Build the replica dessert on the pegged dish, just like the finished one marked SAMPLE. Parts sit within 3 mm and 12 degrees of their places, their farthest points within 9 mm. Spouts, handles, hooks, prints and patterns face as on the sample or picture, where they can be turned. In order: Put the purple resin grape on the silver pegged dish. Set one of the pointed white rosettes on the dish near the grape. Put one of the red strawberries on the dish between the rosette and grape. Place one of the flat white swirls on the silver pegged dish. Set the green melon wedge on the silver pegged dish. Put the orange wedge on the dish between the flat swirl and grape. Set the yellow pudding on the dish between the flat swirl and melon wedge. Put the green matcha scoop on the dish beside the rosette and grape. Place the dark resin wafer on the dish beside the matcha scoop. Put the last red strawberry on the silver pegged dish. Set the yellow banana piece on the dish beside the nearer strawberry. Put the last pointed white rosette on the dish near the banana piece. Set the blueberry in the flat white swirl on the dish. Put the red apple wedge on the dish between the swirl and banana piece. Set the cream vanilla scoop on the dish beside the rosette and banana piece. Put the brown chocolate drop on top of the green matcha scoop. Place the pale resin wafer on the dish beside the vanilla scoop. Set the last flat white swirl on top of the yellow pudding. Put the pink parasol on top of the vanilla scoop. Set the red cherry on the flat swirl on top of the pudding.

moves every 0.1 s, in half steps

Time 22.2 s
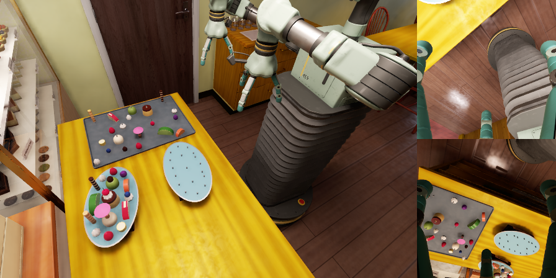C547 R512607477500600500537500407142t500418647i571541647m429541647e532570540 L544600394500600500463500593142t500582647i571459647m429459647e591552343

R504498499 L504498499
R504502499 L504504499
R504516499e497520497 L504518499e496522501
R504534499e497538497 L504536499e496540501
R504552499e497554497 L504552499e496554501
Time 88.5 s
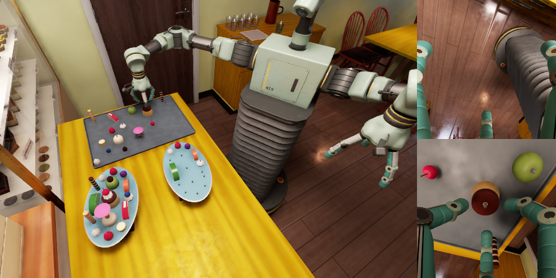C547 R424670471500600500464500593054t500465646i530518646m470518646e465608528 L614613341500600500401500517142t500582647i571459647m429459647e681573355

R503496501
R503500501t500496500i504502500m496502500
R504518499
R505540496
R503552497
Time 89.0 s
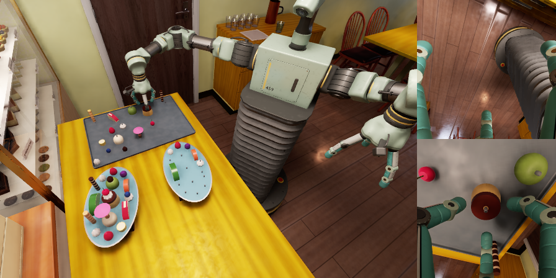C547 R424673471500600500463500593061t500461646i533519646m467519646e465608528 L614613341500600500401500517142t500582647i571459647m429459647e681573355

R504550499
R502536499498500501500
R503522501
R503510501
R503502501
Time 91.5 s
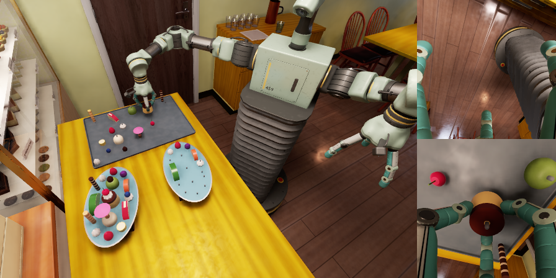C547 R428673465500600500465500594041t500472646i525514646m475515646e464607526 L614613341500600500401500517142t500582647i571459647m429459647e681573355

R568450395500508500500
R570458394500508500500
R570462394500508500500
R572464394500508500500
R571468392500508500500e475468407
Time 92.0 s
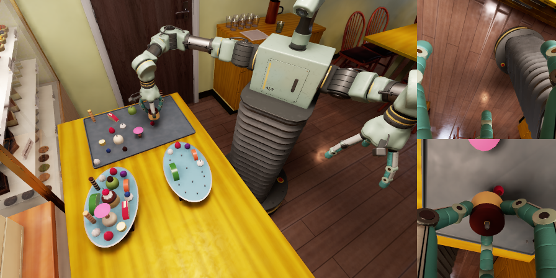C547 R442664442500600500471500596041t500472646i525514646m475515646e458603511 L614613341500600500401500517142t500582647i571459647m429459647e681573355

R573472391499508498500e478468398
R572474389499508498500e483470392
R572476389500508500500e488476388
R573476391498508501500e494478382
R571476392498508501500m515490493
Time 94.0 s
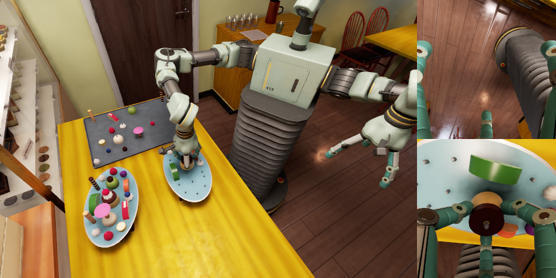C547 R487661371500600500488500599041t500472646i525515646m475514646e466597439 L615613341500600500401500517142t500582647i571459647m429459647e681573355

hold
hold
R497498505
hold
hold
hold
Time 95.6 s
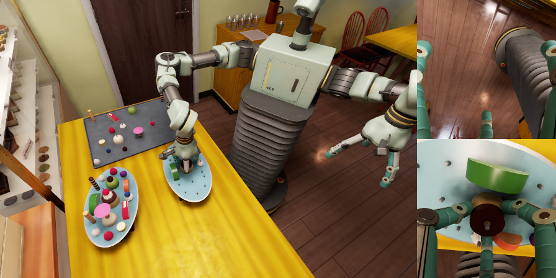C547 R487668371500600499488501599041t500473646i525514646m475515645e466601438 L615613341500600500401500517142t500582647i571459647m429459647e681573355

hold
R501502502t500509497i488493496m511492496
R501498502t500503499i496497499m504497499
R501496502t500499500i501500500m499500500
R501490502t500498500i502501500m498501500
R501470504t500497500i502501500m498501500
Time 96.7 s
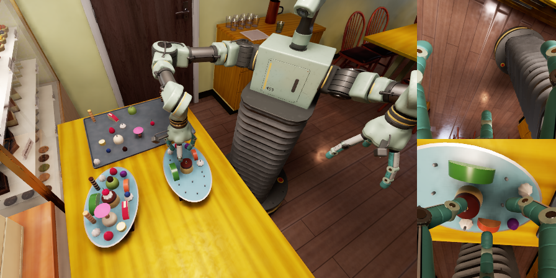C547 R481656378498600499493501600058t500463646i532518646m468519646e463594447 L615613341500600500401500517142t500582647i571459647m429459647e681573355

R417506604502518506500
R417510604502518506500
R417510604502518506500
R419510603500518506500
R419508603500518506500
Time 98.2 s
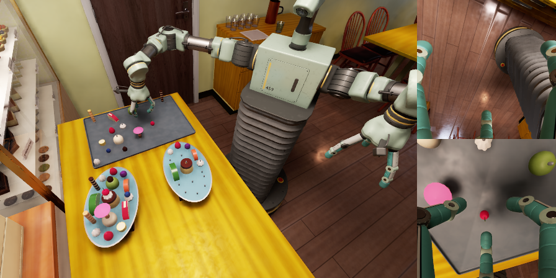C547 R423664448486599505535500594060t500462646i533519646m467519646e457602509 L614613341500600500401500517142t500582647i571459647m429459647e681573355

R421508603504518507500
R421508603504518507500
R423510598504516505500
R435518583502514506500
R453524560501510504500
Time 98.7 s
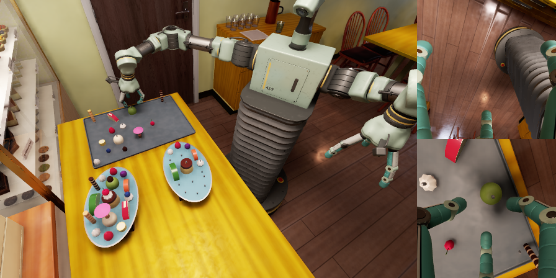C547 R406668468483598509546500589060t500462646i533519646m467519646e460605518 L614613341500600500401500517142t500582647i571459647m429459647e681573355

R474520536501506504500
hold
hold
hold
hold
hold
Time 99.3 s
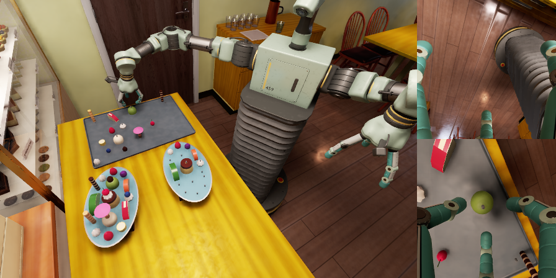C547 R403670471482598510548500588060t500462646i533519646m467519646e461606519 L614613341500600500401500517142t500582647i571459647m429459647e681573355

R504496501
R506496498
hold
hold
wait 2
R500514500t500501500i498499500m502499500
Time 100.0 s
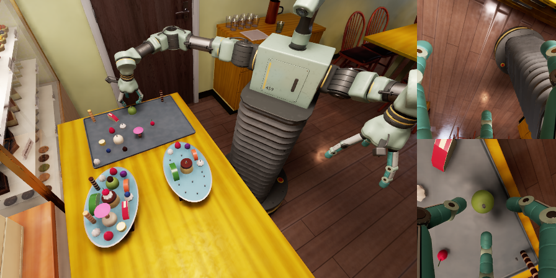C547 R404670471482598510548500588060t500462646i533519646m467519646e461606519 L614613341500600500401500517142t500582647i571459647m429459647e681573355

R497534499t500505500i493496499m507496499
R498550501t500501500i498499500m502499500
R500552500t500506499i492496498m508496498
R503546501t500499501i502502501m498502501
R503538501m497502501
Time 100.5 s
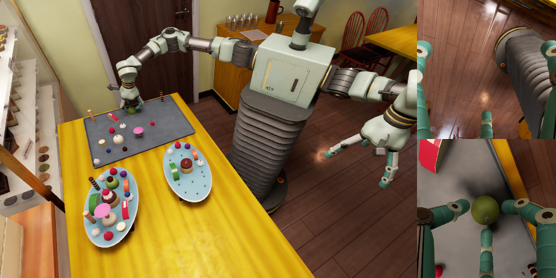C547 R403681471482598510548500588050t500466646i528516646m472516646e460607517 L614613341500600500401500517142t500582647i571459647m429459647e681573355

R503526501t500497501
R503514501
R503506501i501500500
hold
hold
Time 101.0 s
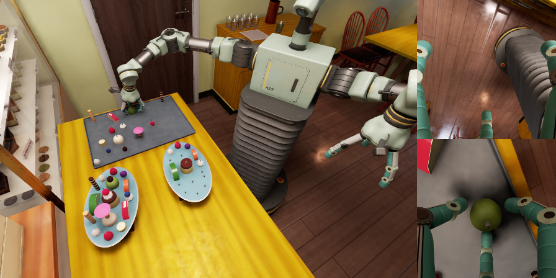C547 R403684471482598510548500588056t500464647i531518647m469518646e460608516 L614613341500600500401500517142t500582647i571459647m429459647e681573355

hold
Rt500505500i496498500m503498500
Ri495497500m504497500
Rt500506500
Rt500506500i495497500m504498500
Rt500505500i495497500m504498500
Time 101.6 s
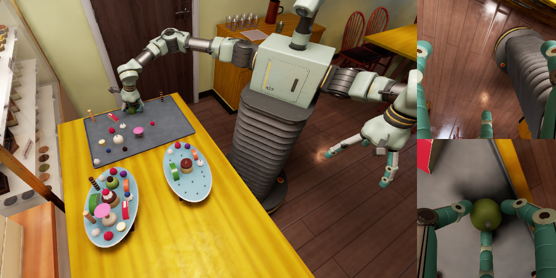C547 R403684471482598510548500588043t500471647i525515647m473515646e460608516 L614613341500600500401500517142t500582647i571459647m429459647e681573355

Rt500506500m504498500
Rt500501500i498499500m500500501
Rt500504498i496497498m504498498
Rt500507497i491495496m509495496
Rt500508497i490494496m510494496
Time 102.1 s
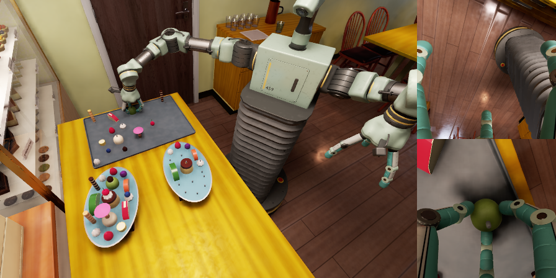C547 R403684471482598510548500588039t500473647i523513646m475515646e460608516 L614613341500600500401500517142t500582647i571459647m429459647e681573355

R504492499t500506498i492496497m507495497
R508474493500502500500
R518454483500504500500t500507498
R541446459500508500500m507496498
R564450434500512500500
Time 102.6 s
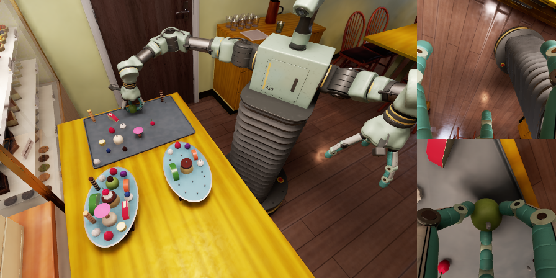C547 R406679468482598510550500587038t500474647i523514646m475514646e460607516 L614613341500600500401500517142t500582647i571459647m429459647e681573355

R581458414500514500500e487482462 Le497500499
R586466405500516500500
R588468405500516500500
R589470407500518500500
R589470407500518500500
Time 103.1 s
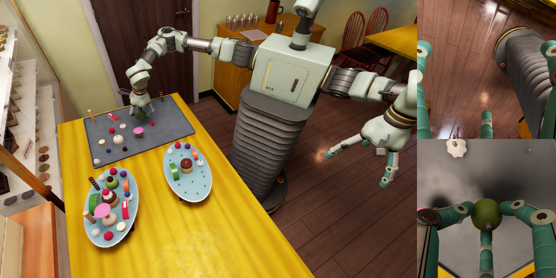C547 R426671446483598512561500579038t500474647i523514646m475514646e457603507 L614613341500600500401500517142t500582647i571459647m429459647e681573355

R587470407500518500500
R589470407499516498500
R587470407499516498500t500505498i493494497m507497498
R589470407499516498500e494474401
R587470407500516500500e498476395
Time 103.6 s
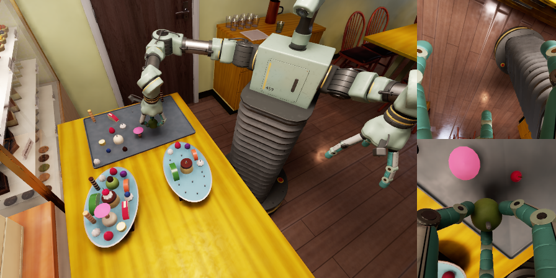C547 R445665425485598514571500571039t500473647i523513646m476514646e454599489 L614613341500600500401500517142t500582647i571459647m429459647e681573355

R587470407500516500500
R587470407500518500500
R587470407500518500500
R587470407500518500500
R587472407500516500500
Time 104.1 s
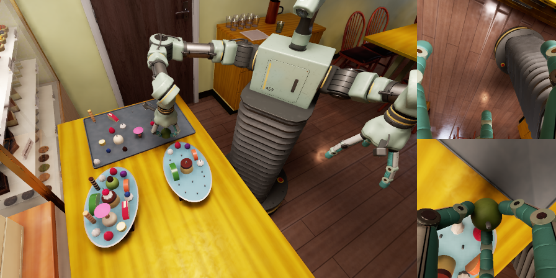C547 R464659404487598517579500561038t500473646i523513646m476514646e456595466 L615613341500600500401500517142t500582647i571459647m429459647e681573355

R587474407499516498500
R584484411499516498500
R576500418497514499500
R553528444500510500500
R528546471
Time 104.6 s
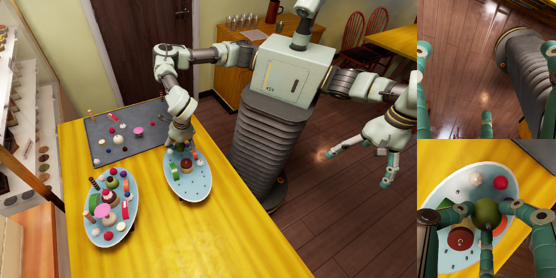C547 R480658387489598518585500553038t500473646i523513646m476514646e464595444 L615613341500600500401500517142t500582647i571459647m429459647e681573355

R509540495
hold
hold
Rt500506498i492496497m506496498
hold
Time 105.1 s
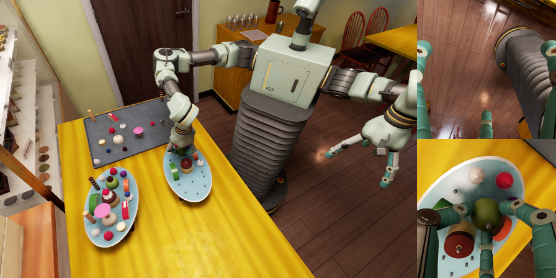C547 R481663386489598518585500552038t500473646i523513646m476514646e464599442 L615613341500600500401500517142t500582647i571459647m429459647e681573355

hold
hold
R497498503
R495498504
hold
hold
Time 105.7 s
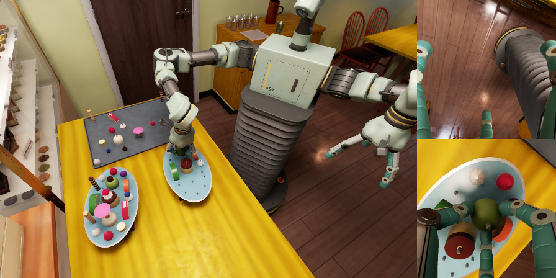C547 R480663386489598518585500552038t500473646i523513646m475514646e464599443 L615613341500600500401500517142t500582647i571459647m429459647e681573355

hold
R499506504494500494500
R499516504490500489500
R498522507490500489500
R499522504
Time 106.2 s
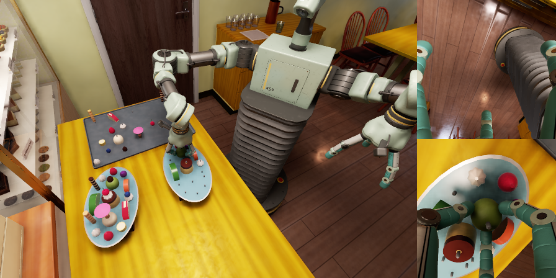C547 R480666387494599514585498552038t500473646i523513646m475514646e462602446 L615613341500600500401500517142t500582647i571459647m429459647e681573355

R501518502
R501516502
R501516502
R501520502
Rt500507497i491494496m508496497
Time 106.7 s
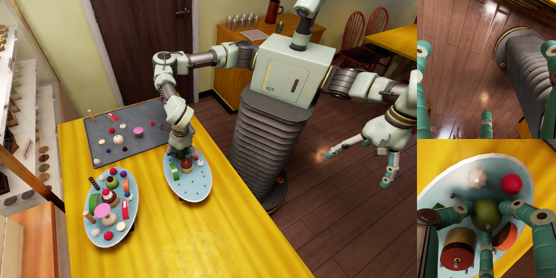C547 R480670387495599513585498552038t500474646i523513646m476514646e462605446 L615613341500600500401500517142t500582647i571459647m429459647e681573355

Rt500508497i490494496m509495497
Rt500509497i489494496m509495497
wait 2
R501502504500500500500t500504499i494497499m505497499
R501498502t500499500i500499500m500499500
R501496502t500498500i501501500m499501500
R501492502t500497500i502501500m498501500
R501472504t500497500i503502500m497502500
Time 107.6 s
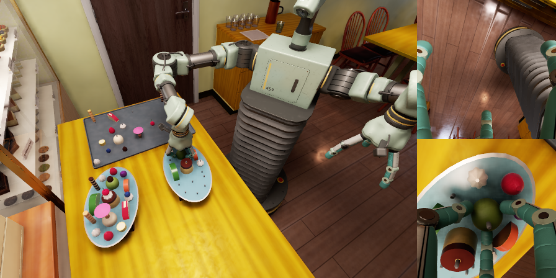C547 R480670386495599513585498552042t500472646i525514646m475515646e462605446 L615613341500600500401500517142t500582647i571459647m429459647e681573355

R499446509498500501500t500494500i505503500m495503500
R486428528497498499500m496502500
R470428556497496499500t500496500
R452452588497492499500
R442480608497490499500
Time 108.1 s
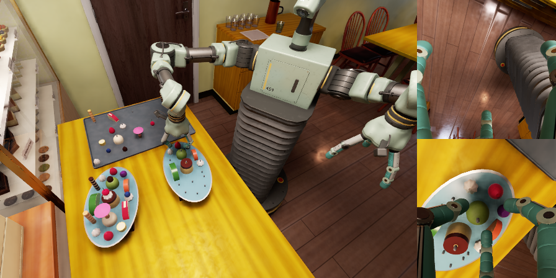C547 R476657394495599511584498554053t500465646i530517646m470517646e459597456 L615613341500600500401500517142t500582647i571459647m429459647e681573355

R437500620497488497500
R440504622495488497500
R443504625495490497500
R447504624496490499500
R447506625497490499500
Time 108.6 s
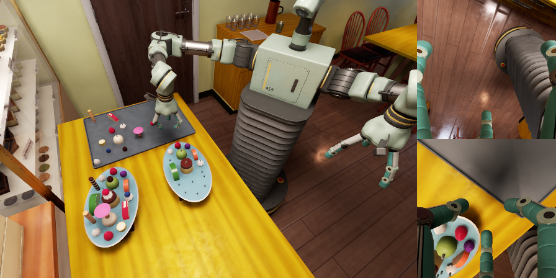C547 R463658418496600507580499560054t500465646i530517646m470517646e454599486 L614613341500600500401500517142t500582647i571459647m429459647e681573355

R452506626497488499500
R454506627497488499500
R457504629497488499500
R459504630497490497500
R461504629497490497500
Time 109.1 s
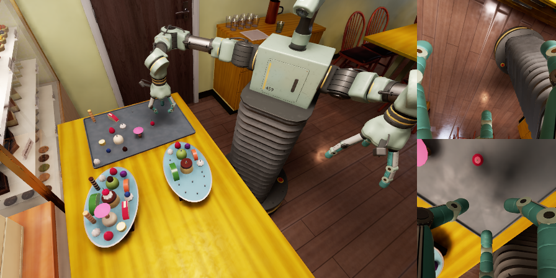C547 R451660449497600504573500568054t500465646i530517646m470517646e460604516 L614613341500600500401500517142t500582647i571459647m429459647e681573355

R464504630497488497500
R466504632497488499500
R471504632497488499500
R473506634497490499500
R477506632497488499500e570522582
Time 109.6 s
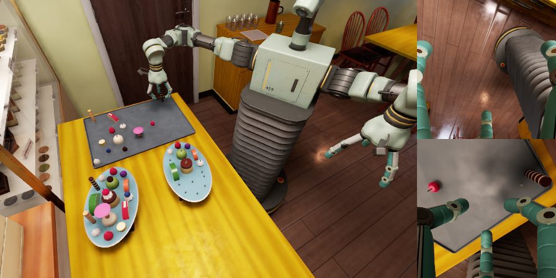C547 R444662478499600501567500574054t500465646i530517646m470517646e474610541 L614613341500600500401500517142t500582647i571459647m429459647e681573355

R480508627499488498500e566520571
R485518604499490498500
R490530577499494498500
R496524544
hold
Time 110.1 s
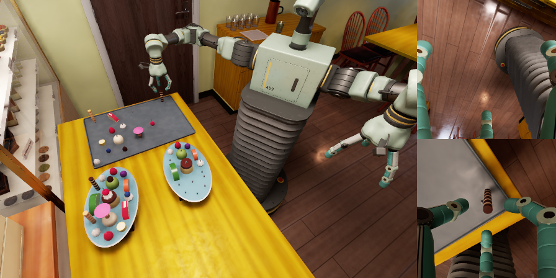C547 R440667499500600499563500578054t500465646i530517646m470517646e485614553 L614613341500600500401500517142t500582647i571459647m429459647e681573355

R501500504
hold
hold
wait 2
R504496499
R506496498
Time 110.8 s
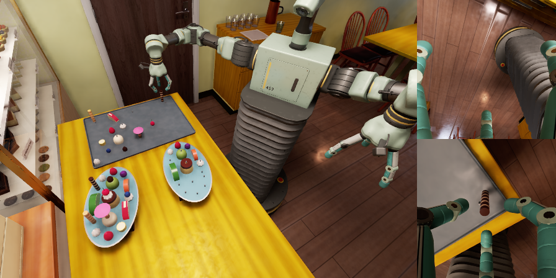C547 R440667499500600500563500578054t500465646i530517646m470517646e486614553 L614613341500600500401500517142t500582647i571459647m429459647e681573355

hold
hold
hold
R500510500t500504500i497498500m503498500
R497524499500498500500t500511500i490494500m509494500
R499532498t500511500i490494500m509494500
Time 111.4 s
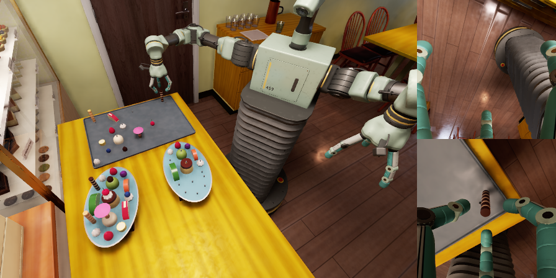C547 R440669499500600500563500578047t500469646i527516647m473516646e485614553 L614613341500600500401500517142t500582647i571459647m429459647e681573355

R500530500t500502500i499499500m501499500
R502520499t500504499i494497498m505497498
R503512501t500503500i497498500m502499500
Rt500502500i497498500
R503500501t500504499i494497498m505497499
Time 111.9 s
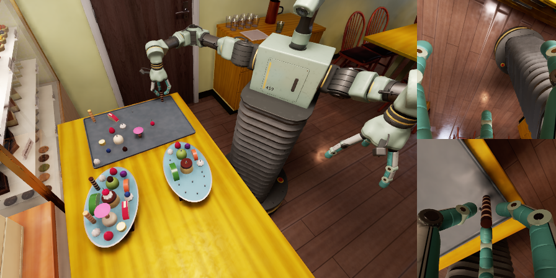C547 R440674499500600500562500578031t500477646i520511646m479512646e485615553 L614613341500600500401500517142t500582647i571459647m429459647e681573355

Rt500501501i499500501m501500501
Rt500502500i498499500m502499500
Rt500504498i495497498m505498498
Rt500504500i497498500m503499500
Ri497498501m503499501
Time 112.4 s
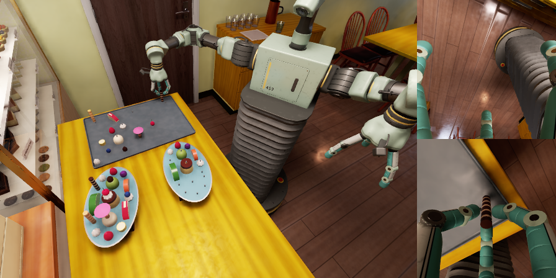C547 R440674499500600500562500578020t500482646i515508645m484510645e485615553 L614613341500600500401500517142t500582647i571459647m429459647e681573355

Rm501499502
Rt500504501i497498501m503498501
Rt500504500i496498500m504497500
Rt500505500i495497500m505497500
Rt500505500i495497500m505497500
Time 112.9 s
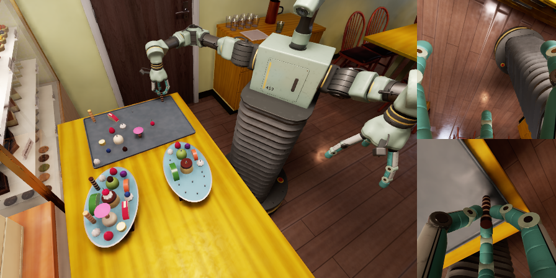C547 R440674499500600500562500578012t500486647i511507647m487507647e485615553 L614613341500600500401500517142t500582647i571459647m429459647e681573355

Rt500502499i497498498m503498498
Rt500507496i490494494m510494494
Rt500512493i484491489m516491489
R502494499t500514492i482490488m517490489
R503474491
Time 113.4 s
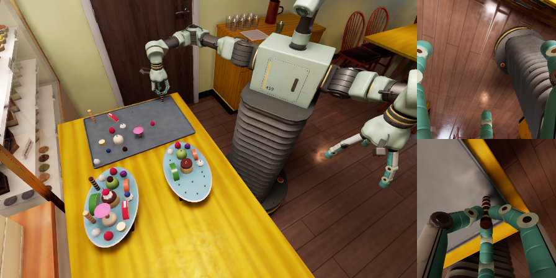C547 R440674499500600500562500578009t500487646i510506646m489506646e485615553 L614613341500600500401500517142t500582647i571459647m429459647e681573355

R509454476t500513493i483491489
R516448442e467490471
R526454407e447488448
R530464382e435490433
R533470373
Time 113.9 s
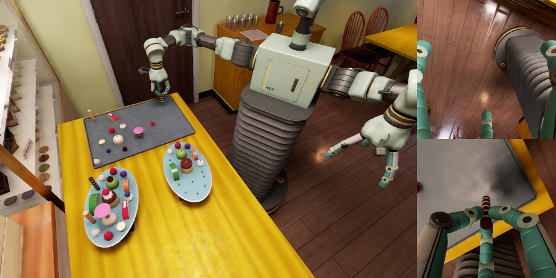C547 R443665484500600500562500579009t500488646i510506646m489507646e478613545 L614613341500600500401500517142t500582647i571459647m429459647e681573355

R533474373
R533474373
R534474375
R533474373
R533474373
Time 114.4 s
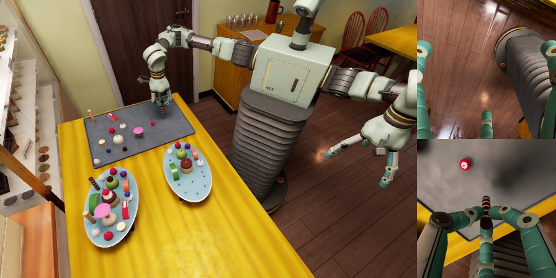C547 R451659453500600500562500578009t500488646i510506646m489507646e464606525 L614613341500600500401500517142t500582647i571459647m429459647e681573355

R533476373
R533476373
R533474373
R533474373e477464370
R534474375
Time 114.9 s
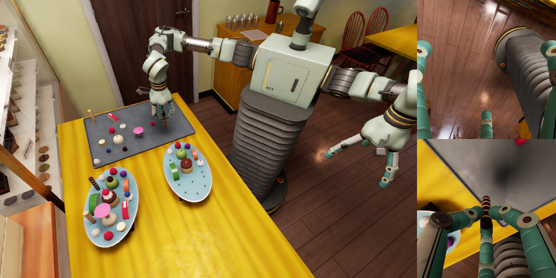C547 R458655425500600500562500579009t500488646i510506646m489507646e455599498 L614613341500600500401500517142t500582647i571459647m429459647e681573355

R534474375
R533474373
R533474373
R531476373
R532478375
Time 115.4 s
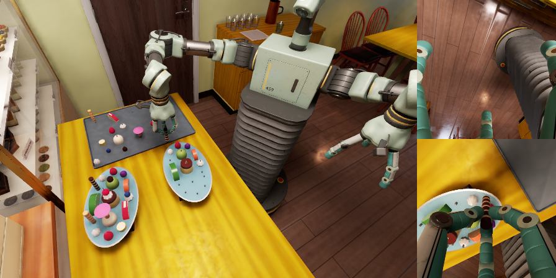C547 R465649396500600500562500578009t500488646i510506646m489507646e456593469 L615613341500600500401500517142t500582647i571459647m429459647e681573355

R532486382
R524510409
R515532444
R507534477
hold
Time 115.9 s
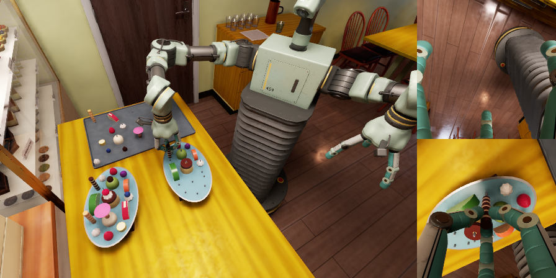C547 R469653380500600500562500578009t500488646i510506646m489507646e461594451 L615613341500600500401500517142t500582647i571459647m429459647e681573355

hold
hold
hold
hold
hold
R499498503
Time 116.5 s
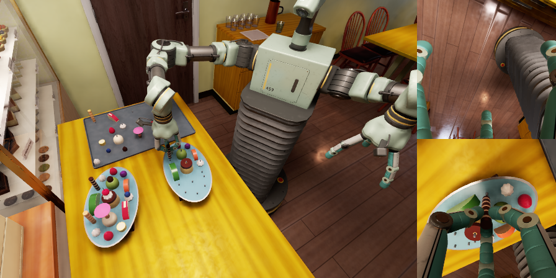C547 R469653380500600500562500579009t500488646i510506646m489507646e461594451 L615613341500600500401500517142t500582647i571459647m429459647e681573355

R497498505
hold
hold
hold
hold
R501506502
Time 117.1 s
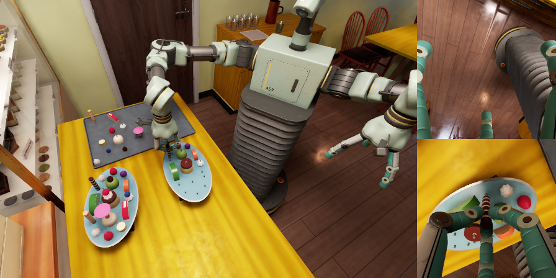C547 R468654380500600500562500578009t500488646i510506646m489507646e461594451 L615613341500600500401500517142t500582647i571459647m429459647e681573355

R501514502
R501522504
R501520504
R501518504
R501516502
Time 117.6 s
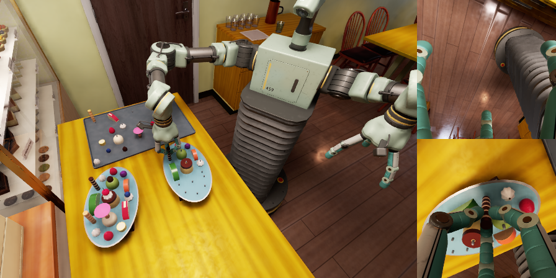C547 R468658380500600500562500579009t500488646i510506646m489507646e460597451 L615613341500600500401500517142t500582647i571459647m429459647e681573355

R501518502
R501520502
R501518502
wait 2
R501502502t500509495i487493492m512492493
R501496502t500503499i495497498m504497498
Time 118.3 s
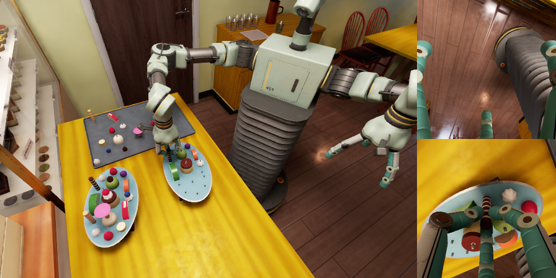C547 R469660380500600499562501578009t500488646i510506646m489506646e460598451 L615613341500600500401500517142t500582647i571459647m429459647e681573355

R501494502t500499500i501500500m499500500
R501490502t500498500i502501500m498501500
R501472502t500497500i503502500m498502500
R503450501t500496500i503502500m497502500
R503432501t500495500i505503500m496503500
